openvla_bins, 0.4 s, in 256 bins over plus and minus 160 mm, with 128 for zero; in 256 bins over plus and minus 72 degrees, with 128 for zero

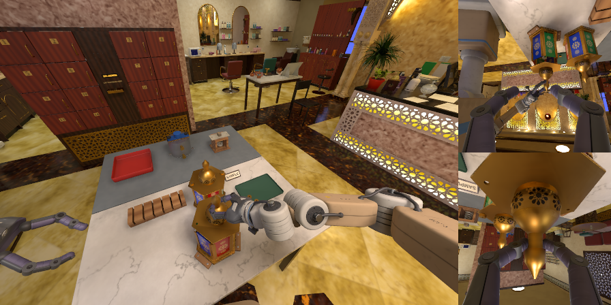R -40 176 527, -62 11 78, -65 48 -59, 17, tips 0 -16 146, 0 18 146. L -367 207 359, 79 31 53, -26 -61 75, 49, tips 0 33 146, 0 -32 147. Base. Camera 766, 0 -78 -63

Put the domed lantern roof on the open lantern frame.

119 133 129 128 128 128 5 128 128 128 128 128 128 128 128 128 128 128 128 100 128 128 128 128 128 128 128 128 128
